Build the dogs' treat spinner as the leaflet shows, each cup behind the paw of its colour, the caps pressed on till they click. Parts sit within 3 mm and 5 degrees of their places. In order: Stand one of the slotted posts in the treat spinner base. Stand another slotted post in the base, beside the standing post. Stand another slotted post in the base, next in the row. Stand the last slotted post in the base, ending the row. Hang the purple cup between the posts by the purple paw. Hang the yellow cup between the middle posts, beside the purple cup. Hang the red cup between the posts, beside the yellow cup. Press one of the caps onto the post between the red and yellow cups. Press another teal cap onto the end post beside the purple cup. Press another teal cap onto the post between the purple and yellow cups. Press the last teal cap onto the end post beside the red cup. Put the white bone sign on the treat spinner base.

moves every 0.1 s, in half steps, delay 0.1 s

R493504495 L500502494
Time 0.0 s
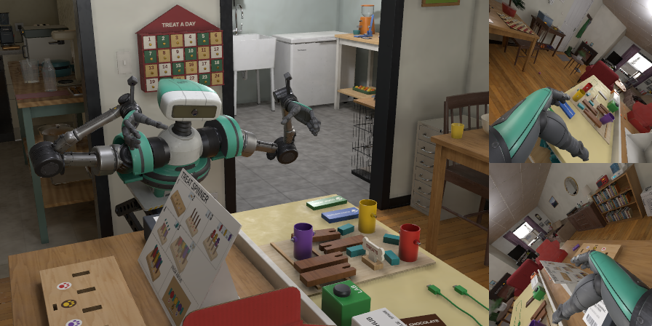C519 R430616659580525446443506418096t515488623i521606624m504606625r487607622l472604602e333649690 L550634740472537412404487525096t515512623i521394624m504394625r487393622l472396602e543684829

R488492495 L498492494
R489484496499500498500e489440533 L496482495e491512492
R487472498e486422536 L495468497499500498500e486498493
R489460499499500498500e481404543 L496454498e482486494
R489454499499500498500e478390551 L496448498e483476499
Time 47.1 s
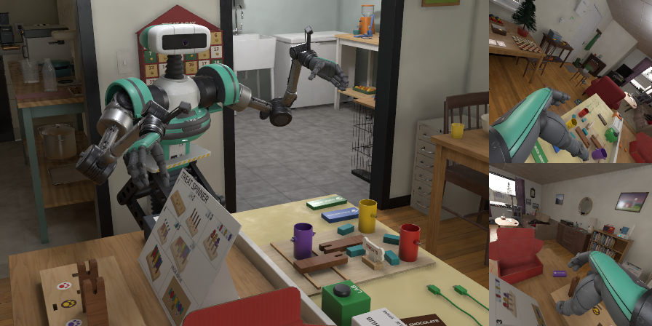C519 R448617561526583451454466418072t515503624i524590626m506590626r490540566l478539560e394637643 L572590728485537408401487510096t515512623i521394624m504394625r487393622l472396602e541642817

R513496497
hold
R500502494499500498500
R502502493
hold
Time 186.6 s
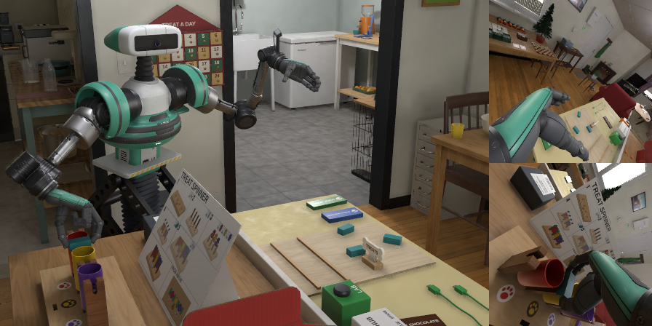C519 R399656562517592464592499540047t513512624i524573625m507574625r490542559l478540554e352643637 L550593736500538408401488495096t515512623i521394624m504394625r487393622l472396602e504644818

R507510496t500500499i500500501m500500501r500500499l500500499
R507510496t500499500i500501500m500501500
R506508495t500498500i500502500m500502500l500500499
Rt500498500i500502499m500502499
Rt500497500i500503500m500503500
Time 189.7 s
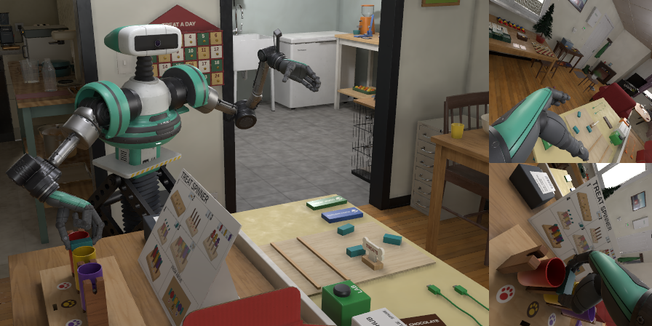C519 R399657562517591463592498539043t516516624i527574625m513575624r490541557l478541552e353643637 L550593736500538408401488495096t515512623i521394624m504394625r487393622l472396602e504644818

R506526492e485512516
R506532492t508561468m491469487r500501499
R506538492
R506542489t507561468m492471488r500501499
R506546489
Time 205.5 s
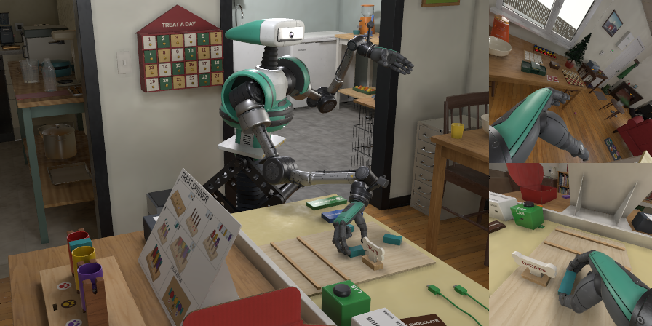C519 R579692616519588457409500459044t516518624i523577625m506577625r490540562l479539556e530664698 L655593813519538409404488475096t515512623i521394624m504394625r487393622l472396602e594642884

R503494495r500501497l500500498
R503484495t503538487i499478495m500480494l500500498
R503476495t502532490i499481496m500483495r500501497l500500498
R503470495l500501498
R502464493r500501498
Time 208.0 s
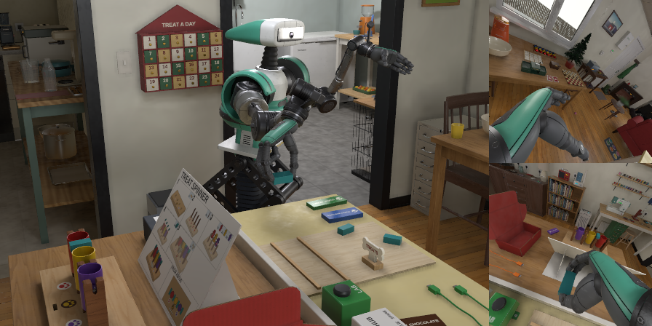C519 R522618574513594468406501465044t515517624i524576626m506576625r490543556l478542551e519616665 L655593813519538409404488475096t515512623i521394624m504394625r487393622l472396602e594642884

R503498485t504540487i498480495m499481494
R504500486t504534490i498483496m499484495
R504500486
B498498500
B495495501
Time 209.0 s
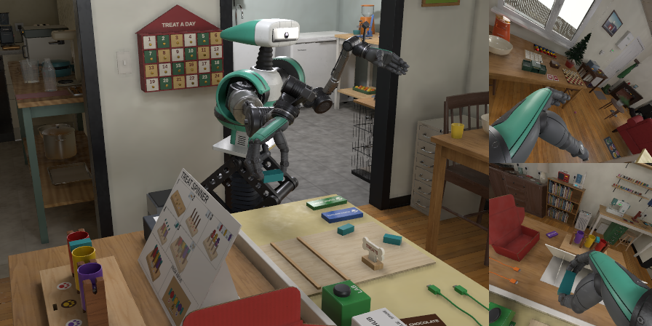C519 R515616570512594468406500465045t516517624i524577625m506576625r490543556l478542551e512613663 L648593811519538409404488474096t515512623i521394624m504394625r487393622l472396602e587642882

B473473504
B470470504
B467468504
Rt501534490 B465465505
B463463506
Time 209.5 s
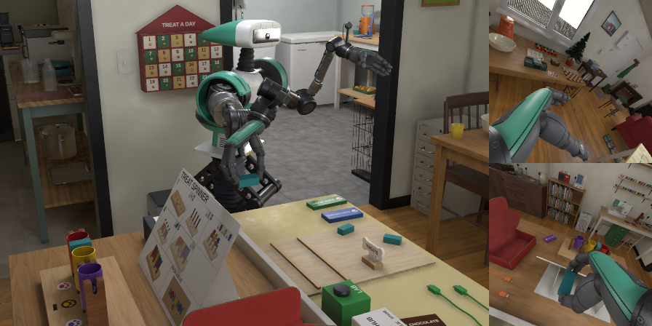C519 R500616563513594468407500464045t516517624i524577625m506576625r490543556l478542551e495613656 L629593806521538410405488473096t515512623i521394624m504394625r487393622l472396602e567642876

B461462506
B460460506
B459459506
B458458506
B457458506
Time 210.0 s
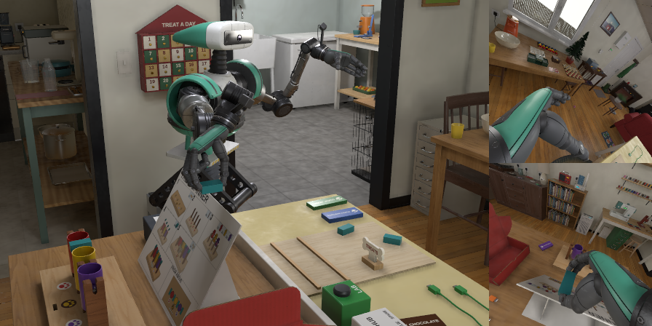C519 R478616553514594468408500462045t515517624i524576625m506577625r490543556l478542551e472613645 L603593799523538410405488471096t515512623i521394624m504394625r487393622l472396602e539642867

B457458506
B458458506
B459459506
B460460506
B461461506
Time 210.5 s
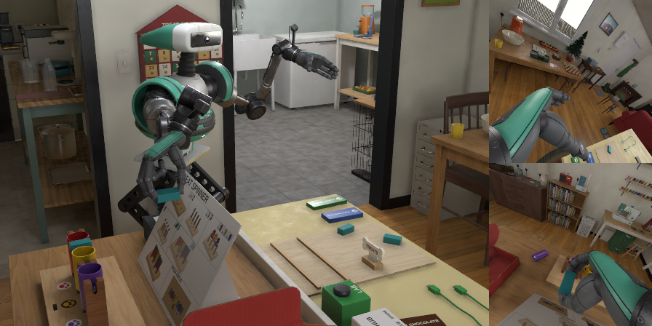C519 R454616542514594469409501460045t515517624i524576625m506577625r490543556l478542551e447613634 L574593790525538411406488469096t515512623i521394624m504394625r487393622l472396602e508642857

B463463506
B465465505
B468468505
B472468502
B477469497
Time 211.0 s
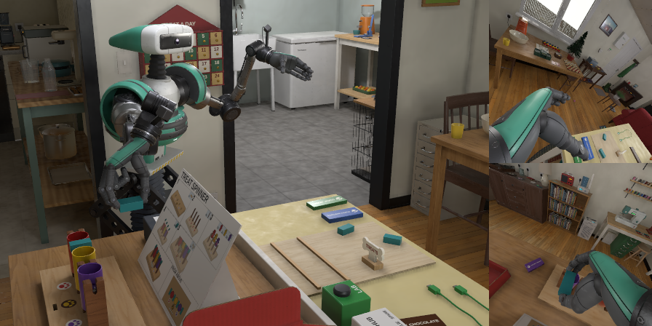C519 R436617532516594469410501457045t515517624i524576625m506577625r490543556l478542551e426614625 L548592784527538412407488466096t515512623i521394624m504394625r487393622l472396602e481642850

B482471494
R520504493501500502500 B487475494
B488481498
R523502499 B488489504
B489495505
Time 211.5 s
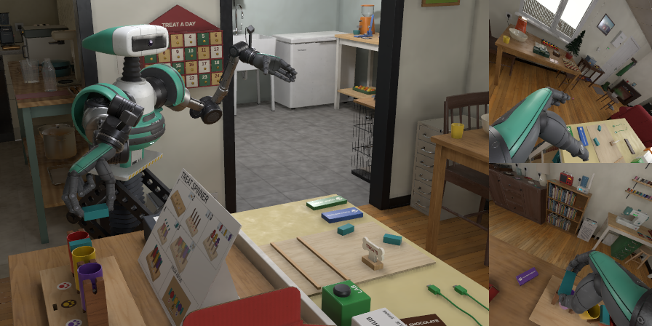C519 R421618522515594470410501457045t515517624i524576625m506577625r490543556l478542551e414615616 L534592772527538412407488467096t515512623i521394624m504394625r487393622l472396602e467644839

R498494504 L499500511 B492499503
Rt504534490
hold
hold
R508502493
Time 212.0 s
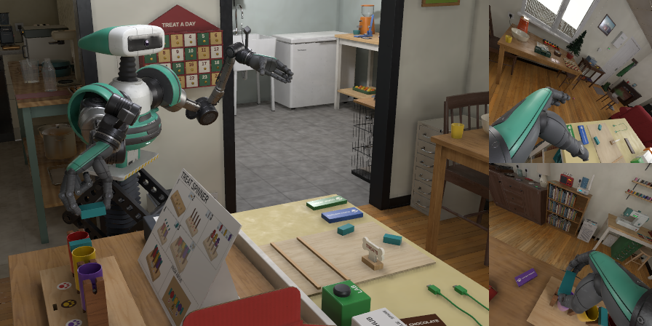C519 R420617523515594469410501457045t516517624i524577625m506576625r490543556l478542551e411615616 L531593775527538412407488466096t515512623i521394624m504394625r487393622l472396602e463644839

hold
L502498499
hold
hold
R506504492
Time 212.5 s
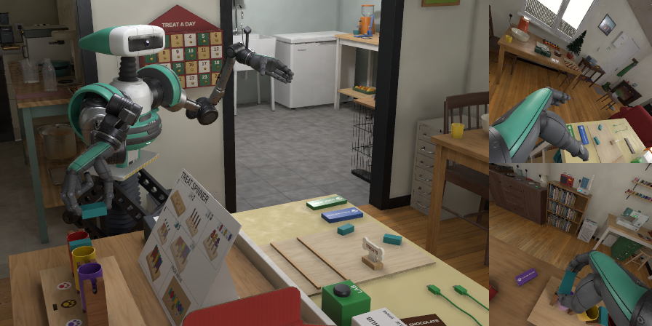C519 R420616523515594469410501457045t516517624i524577625m506576625r490543556l478542551e411615616 L531593775527538412407488466096t515512623i521394624m504394625r487393622l472396602e463644840

hold
R503506492 L504502499500500500500
R500526484
R498552476504502502500
R498576473505504503500
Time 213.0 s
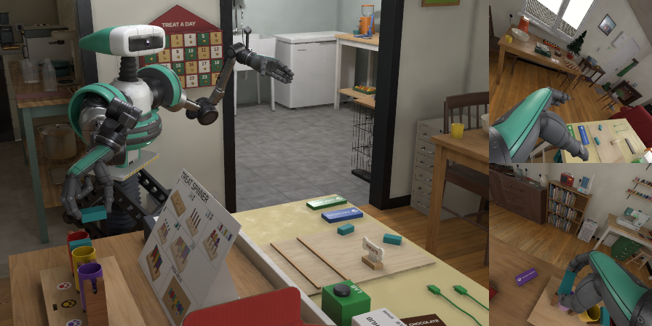C519 R420620522515594470410501457045t516517624i524577625m506576625r490543556l478542551e411616616 L531593775528538412407488466096t515512623i521394624m504394625r487393622l472396602e463644840

R498590473505504503500
R499592477505504503500
R501586480505504503500
R504574486t502538488i498480496m499482495
R505566488504502502500t502534490i498483497m500484495
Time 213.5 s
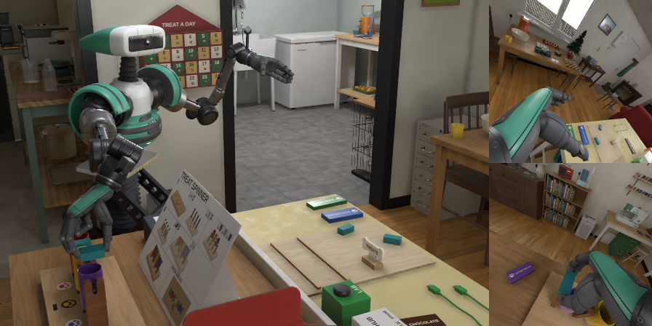C519 R418641519512596474409500460045t516517624i524577625m506576625r490543556l478542551e410621616 L531593775528538412407488466096t515512623i521394624m504394625r487393622l472396602e463644839

R506554489
R506544489503502500500m500484495
R506526489
hold
hold
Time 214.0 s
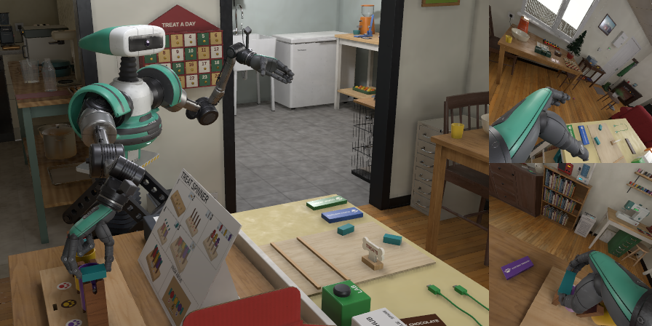C519 R418651518511596475408500460045t516517624i523577626m507577625r490543556l478542551e409625617 L531593775528538412407488466096t515512623i521394624m504394625r487393622l472396602e463644839

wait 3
R506502492
hold
hold
R505504490
hold
hold
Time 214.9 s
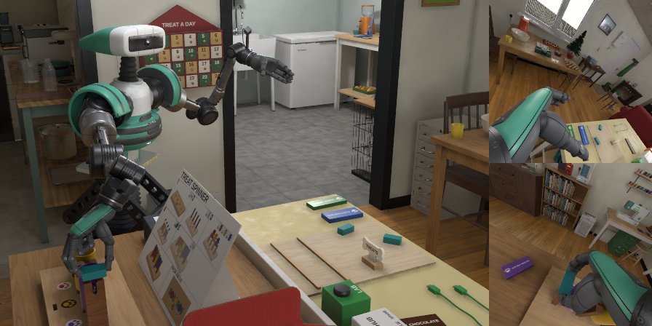C519 R418651519511596475408500460045t516517624i523577626m507577625r490543556l478542551e409625617 L531593775528538412407488466096t515512623i521394624m504394625r487393622l472396602e463644840

R505512490502498499500
R504520489502496499500
R504522489
R505516490
R505510496
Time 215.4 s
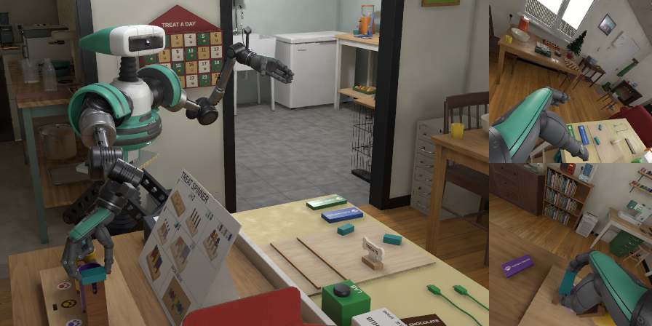C519 R417653519512596476409501459045t516517624i523577626m507577625r490543556l478542551e408627617 L531593775528538412407488466096t515512623i521394624m504394625r487393622l472396602e463644840

R503508503499500498500
R501510504488500492500
R501512504477500488500
R501512502474500488500
R502514499479500491500
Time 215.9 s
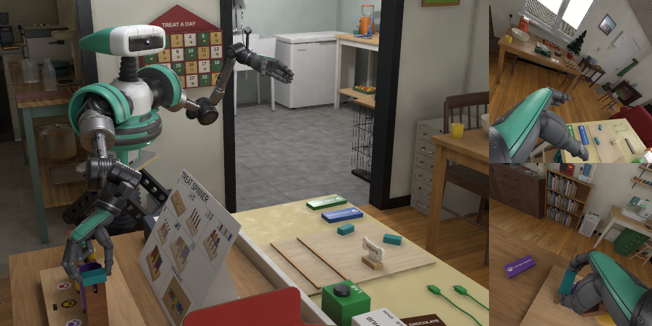C519 R417655520517593468409502458045t516517624i523577626m507577625r490543556l478542551e404638620 L531593775528538412407488466096t515512623i521394624m504394625r487393622l472396602e463644840

R503516495488502495500
R506516492
hold
Rt501536489i499481496m499483495
Rt502540486i499479495m499480493
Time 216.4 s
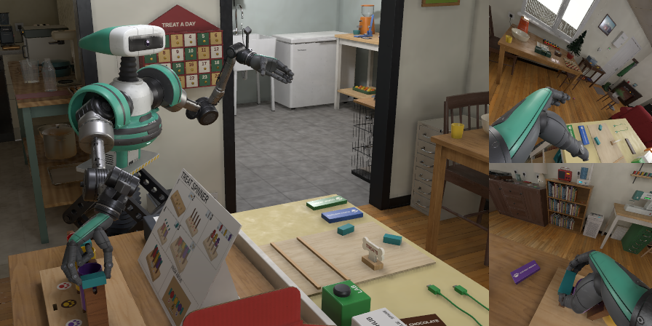C519 R417657520520588458409501459045t516517624i523577626m507577625r490543556l478542551e401645623 L531593775528538412407488466096t515512623i521394624m504394625r487393622l472396602e463644839

Rt503544483i498477494m499478492
Rt505552477i497472492m499474490
R508516493t507557470i497469490m499470488
R508522491t507558469i497468490m499470487
R508530491
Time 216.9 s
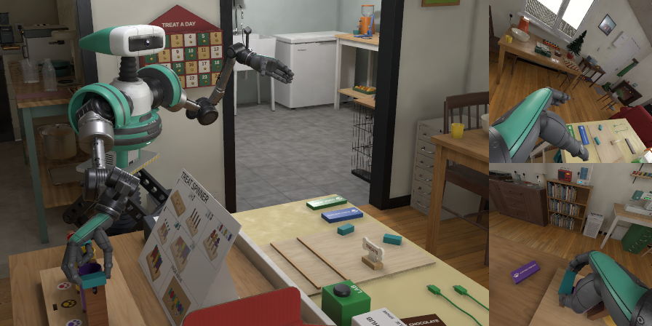C519 R417657520520588457409501459044t515518624i524576625m507577625r490543556l478542551e401645623 L531593775528538412407488466096t515512623i521394624m504394625r487393622l472396602e463644839

R509536489
R509542489
R511546488
R511546488
hold
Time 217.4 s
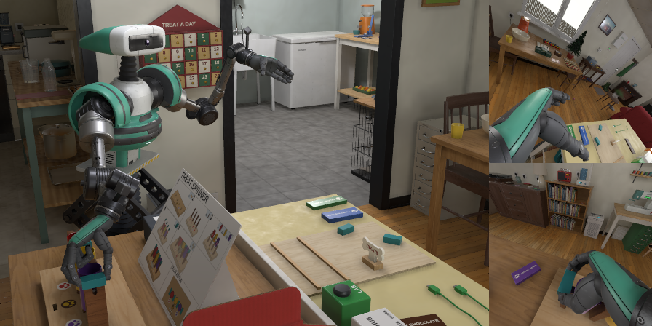C519 R417657520521587456409501459043t517518624i525576625m508576624r490543556l478542551e401645623 L531593776528538412407488466096t515512623i521394624m504394625r487393622l472396602e463644839

R512544490
R511542491
R509534492
R509522495
R507512496
R507504496
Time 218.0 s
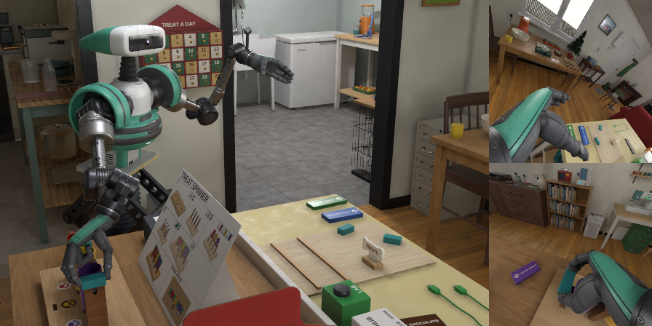C519 R416657520520588457409501459044t517518624i524576625m508576625r490543556l478542551e401645623 L531593775528538412407488466096t515512623i521394624m504394625r487393622l472396602e463645839

R506498498
R506492498
Rt507553474i497471491m497473489r500501499
Rt506549479i497473493m498475491
hold
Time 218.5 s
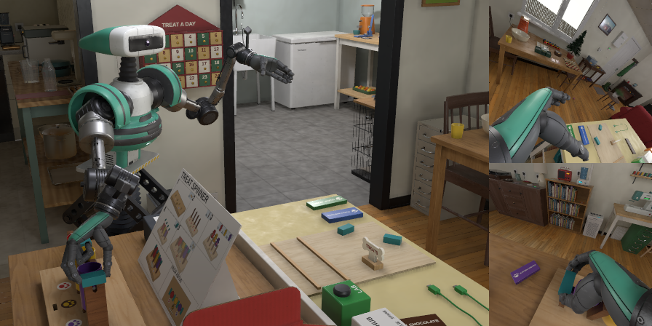C519 R417656520520588458409501459044t515518624i524576625m506577625r490543556l478542551e401645622 L531593775528538412407488466096t515512623i521394624m504394625r487393622l472396602e463644840

Rt506547481i497475493m499476492
Rt506544483i497476494m498478492
Rt503531492i498484497m499485496
R506508495t500508499i500496499m501496499
R507512496t500499500i501500500m501501500
R507510496i501502500m501502500
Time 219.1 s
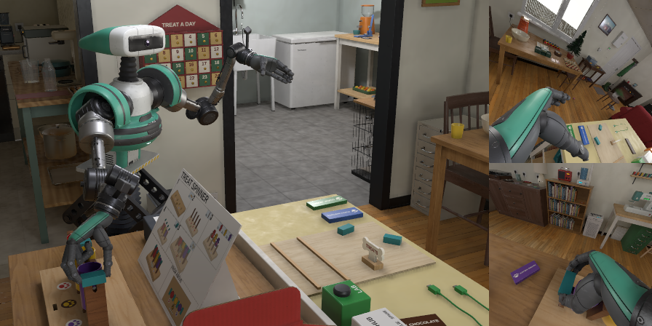C519 R416656520520589458409501459045t515516624i523577625m506577625r490544555l478542551e401645622 L531593775528538412407488466096t515512623i521394624m504394625r487393622l472396602e463644840

Rt500499499i500502500m500502500
R505500496t500499499i500503500m500502500
R505500496t500494499i500506500m500506500r500499502l500499501
Rt500490500i500511500m500511500r500496504l501497503
R505498496t500487501i500514500m500515500r500498504l500499504
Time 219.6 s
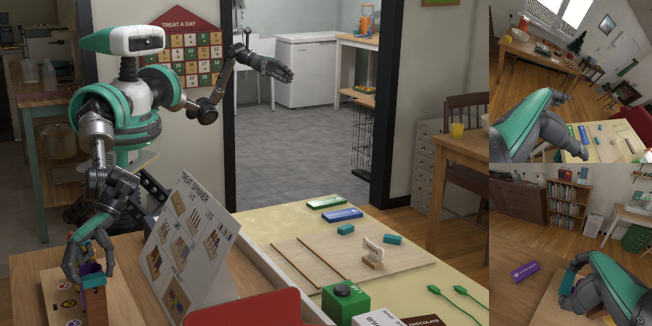C519 R417656520520589458409501459053t515513624i524581625m507581625r490544556l478542551e402645623 L531593775528538412407488466096t515512623i521394624m504394625r487393622l472396602e463644840

R503482500t500489501i499512500m499513500r500498506l501499503
R501464504503496500500t500494501i500505500m499506500r500499505l501499505
R501450504507488502500i499500500m499500500r500500503
R500442503510478502500i500498500m500497500r500500502l500500504
R503438500513472502500t500501500r500500502l500500502
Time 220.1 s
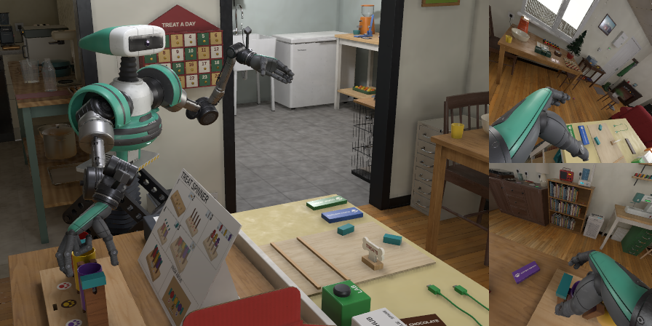C519 R416649522521589461410502456081t515499625i524595626m506596625r490540563l479539557e401643622 L531593775528538412407488466096t515512623i521394624m504394625r487393622l472396602e463644839

R506442498514468504500r500500502
R506446495515466505500r500500502
R508450493514464504500
R509452492515466503500
R509454492513466502500
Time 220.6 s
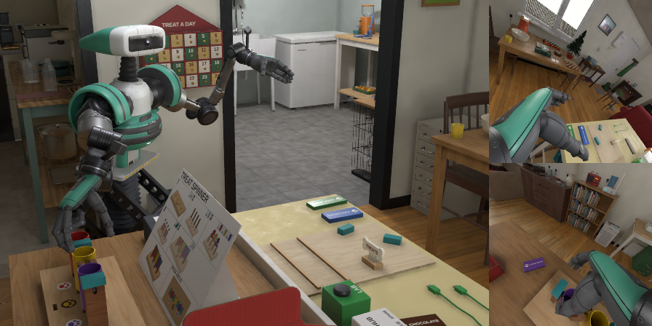C519 R417634523527594478426505433079t515500625i524594626m506594625r490540566l479539559e400633617 L531593775528538412407488466096t515512623i521394624m504394625r487393622l472396602e463644840

R509456492513466502500
R511460491511464501500
R509462489511464501500
R509464489508466501500
R508468491507468502500
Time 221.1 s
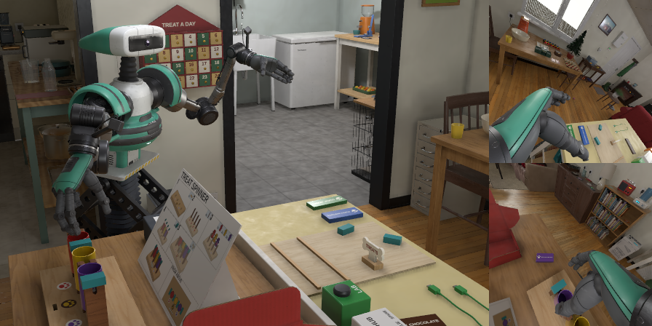C519 R418622523528596497450512415079t515500625i524594626m506594625r490540566l479539559e400619613 L531593775528538412407488466096t515512623i521394624m504394625r487393622l472396602e463644839

R508474491506470500500
R505480490506474500500
R505486490504480499500
R503492492503490500500
hold
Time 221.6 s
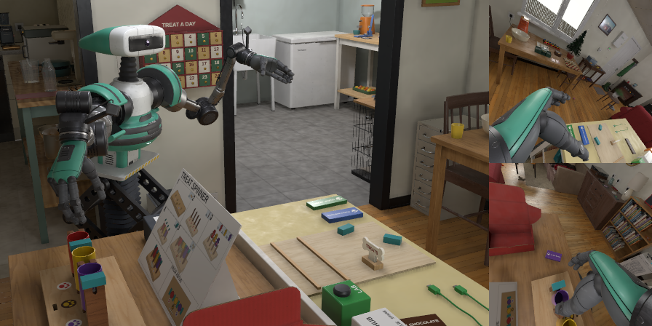C519 R419615523527596509472517405079t515500625i524594626m506594625r490540566l479539559e400607613 L531593775528538412407488466096t515512623i521394624m504394625r487393622l472396602e463644839

hold
hold
hold
B503503500
B507507500
B513512499
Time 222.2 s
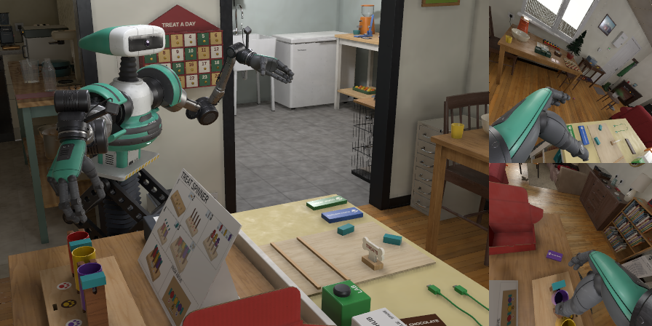C519 R419615523527596510473517405079t515500625i524594626m506594625r490540566l479539559e401607613 L531593775528538412407488466096t515512623i521394624m504394625r487393622l472396602e463644840

B518516499
R510500494 B523521498
B527525498
B531529498
B535531497
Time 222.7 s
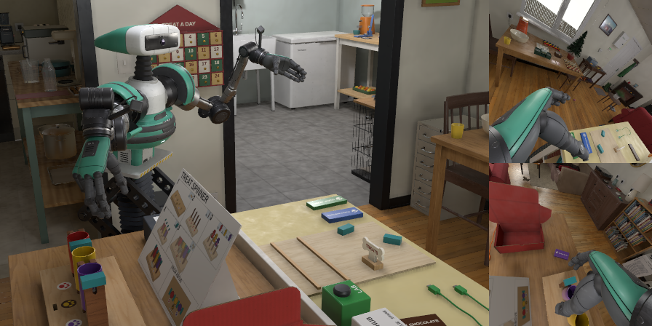C519 R432615529527596509473517405079t515500625i524594626m506594625r490540566l479539559e412606618 L546593781527538412407488466096t515512623i521394624m504394625r487393622l472396602e476644845

B539534497
B543536496
B547537496
R490516458 B546541497
R499506469502500499500 B547544498
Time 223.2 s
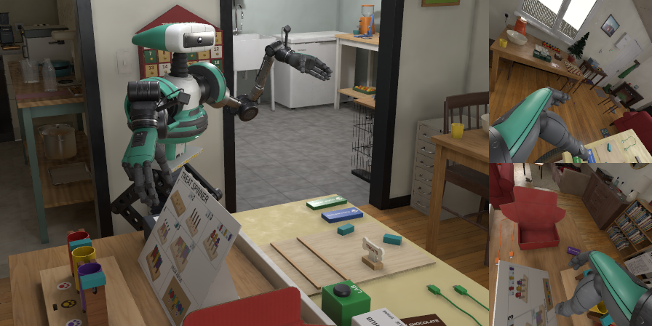C519 R456615541527596509472517406079t515500625i524594626m506594625r490540566l479539559e434605629 L572593791526538411406488467096t515512623i521394624m504394625r487393622l472396602e502643855

R507490483 B548547497
R509484489497500500500 L510504505 B548548498
B548548497
B548547497
B548545497
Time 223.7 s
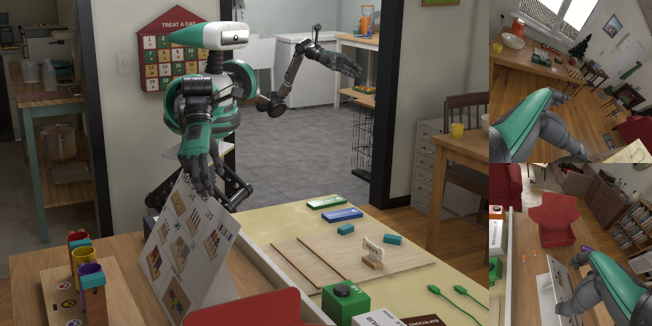C519 R485614554527596508471516406079t515500625i524594626m506594625r490540566l479539559e464604642 L604594803525538411406488468096t515512623i521394624m504394625r487393622l472396602e534642868

R503500476 B547544497
B546542497
B543540497
B540537498
B537534498
